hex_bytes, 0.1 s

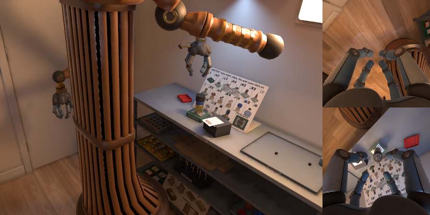R 236 479 1421, 0 100 0, 70 0 71, 78, tips 0 -48 179, 49 0 179, 0 49 179, -49 0 179. L -628 887 1548, 0 100 0, 63 0 77, 30, tips 0 25 179, 24 0 179, 0 -25 179, -25 0 179. Base. Camera 1589, 2 45 89, 100 -5 0

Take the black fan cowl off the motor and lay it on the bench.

7EF81C8538017FF8999A1800800800800800800800800800800800800800800800800800800D85800800800800800800800800800800800800800800800
